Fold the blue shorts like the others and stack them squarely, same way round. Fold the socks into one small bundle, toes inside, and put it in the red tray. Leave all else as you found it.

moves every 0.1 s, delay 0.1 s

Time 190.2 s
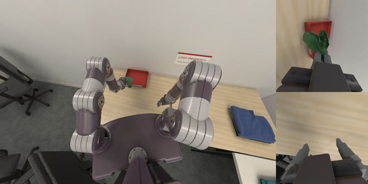C562 R554686319499600509599500516094e548561296 L473685383530562573524421557012e454582327

B501499500
B503499500
B505498500
B506498500
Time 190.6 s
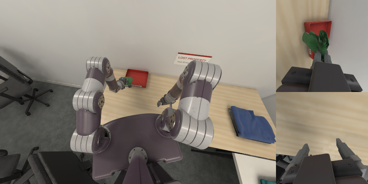C562 R554686319499600509599500516094e548561296 L473685383530561573524421557012e454582327

B507497500
B508497500
B509497500
B509496500
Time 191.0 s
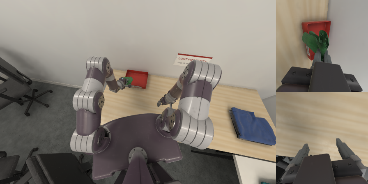C562 R554686319499600509599500516094e548561296 L473685383530562573524421557012e454582326

B509496500
B509496500
B509497500
B509497500
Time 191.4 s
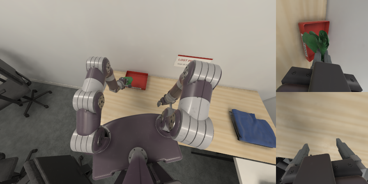C562 R554686319499600509599500516094e548561295 L473685383530562573524421557012e454582326

B508497500
B507497500
B505498500
B504498500
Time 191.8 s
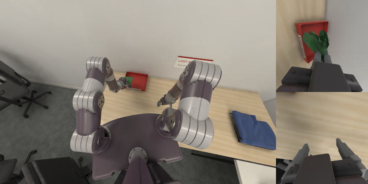C562 R554686319499600509599500516094e548561295 L473685382530562573524421557012e454582326

B503499500
hold
B501499500
B503498500
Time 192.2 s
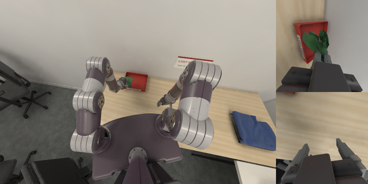C562 R554686319499600509599500516094e548561296 L473685382530562573524421557012e454582326

B506498500
L500499500 B508497500
B507497500
B505498500
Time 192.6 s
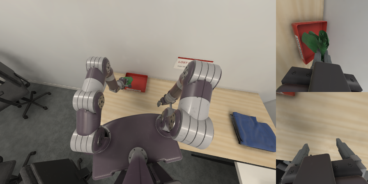C562 R554686319499600509599500516094e548561296 L473685383530561573524421557012e454582326

B503499500
hold
hold
hold
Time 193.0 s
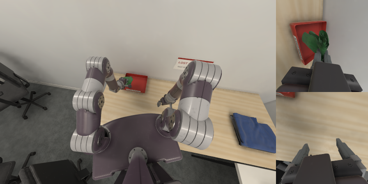C562 R554686319499600509599500516094e548561296 L473685382530561573524421557012e454582326

hold
hold
hold
hold
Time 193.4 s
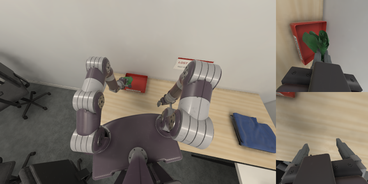C562 R554686319499600509599500516094e548561296 L473685382530562573524421557012e454582326

hold
hold
hold
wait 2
L509499508500502500500
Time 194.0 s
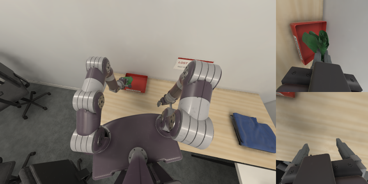C562 R554686319499600509599500516094e548561296 L473685382530562573524421557012e454582326

L518499517500504500500
L522500521501506500500
L523501522501506500500
L524501523501507500500
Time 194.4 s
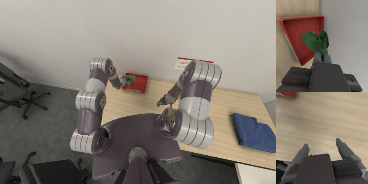C562 R554686319499600509599500516094e548561296 L481686390535562571527421555012e457584327

L524501523500508500500
L523502522500508500500
L521503520501508500500
L519505518501509499500
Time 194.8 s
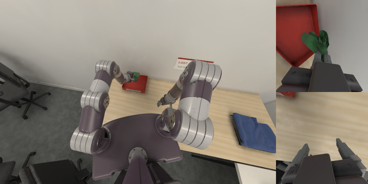C562 R554686319499600509599500516094e548561296 L492687401542562566534422552012e460590329

L517506515500509499500
L512506510500509500500
L506508506501509500500
L503514503501507500500
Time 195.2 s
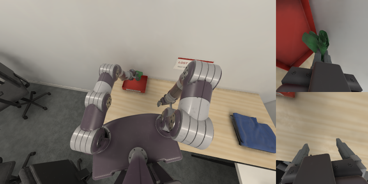C562 R554686319499600509599500516094e548561296 L498690407551562560540422547012e461598331

L501519501500506500500
L500518500500505500500
L499514499501504500500
L496509494500503500500
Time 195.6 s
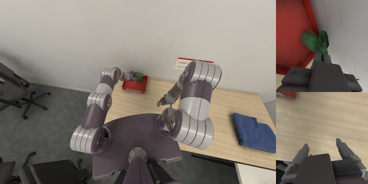C562 R554686319499600509599500516094e548561296 L499698408556562555544422544012e460607333

L492505490
L488503488500500501500
L486503486499500502500
L487502486
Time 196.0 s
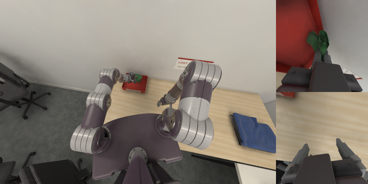C562 R554686319499600509599500516094e548561296 L495701404556563554545422544012e457608333

L488503487499500501500
L490504491499500502500
L492506492498501502500
L494507493498501502500
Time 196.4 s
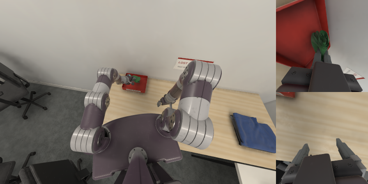C562 R554686319499600509599500516094e548561296 L491703399554565553547424545012e455606333

L495507494498500503500
L495507494498500503500
L496507495498500502500
L496507496498500502500
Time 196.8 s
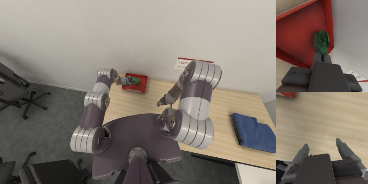C562 R554686319499600509599500516094e548561296 L488707397552569550550428548012e454607333

L497506497
L498503498500500501500
hold
hold
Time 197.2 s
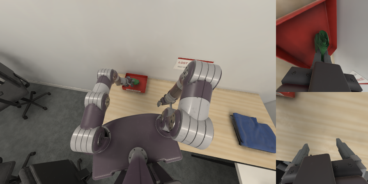C562 R554686319499600509599500516094e548561296 L487709396551571549551429549012e454608333

hold
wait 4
L499501498499501501500
L498505497498501503500
L497507496497500504500
